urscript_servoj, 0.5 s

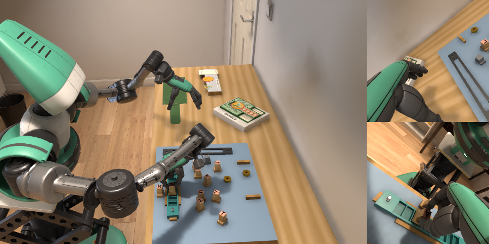R joints 109 28 -95 79 125 -110 -125, 479 -108 76, 0 2 -100, -100 0 0, 5, tips 16 33 125, 15 61 125, 6 45 63, -11 42 56, -22 41 51. L joints 71 44 -27 118 51 -108 40, 537 212 188, 0 0 -100, -100 0 0, 96, tips 15 12 123, 21 -106 124, 4 -106 125, -13 -107 122, -28 -104 102. Torso joints 153. Base. Camera 511 -934 899, 2 83 -56, 100 -4 -3
servoj([1.9096, 0.4839, -1.6660, 1.3718, 2.1878, -1.9181, -2.1802]) # right
rq_move(241) # right
set_thumb([0.016, 0.033, 0.125]) # right
set_index([0.015, 0.061, 0.125]) # right
set_middle([0.006, 0.045, 0.063]) # right
set_ring([-0.011, 0.042, 0.056]) # right
set_little([-0.022, 0.041, 0.051]) # right
servoj([1.2345, 0.7665, -0.4713, 2.0536, 0.8833, -1.8888, 0.7015]) # left
rq_move(0) # left
set_thumb([0.015, 0.012, 0.123]) # left
set_index([0.021, -0.106, 0.124]) # left
set_middle([0.004, -0.106, 0.125]) # left
set_ring([-0.013, -0.107, 0.122]) # left
set_little([-0.028, -0.104, 0.102]) # left
set_torso([0.153])
set_base([0.000, 0.000, 0.0000])

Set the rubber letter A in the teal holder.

servoj([1.8869, 0.4869, -1.6702, 1.3763, 2.1674, -1.8998, -2.1878]) # right
rq_move(255) # right
set_thumb([0.016, 0.044, 0.122]) # right
set_index([0.017, 0.051, 0.122]) # right
set_ring([-0.011, 0.043, 0.055]) # right
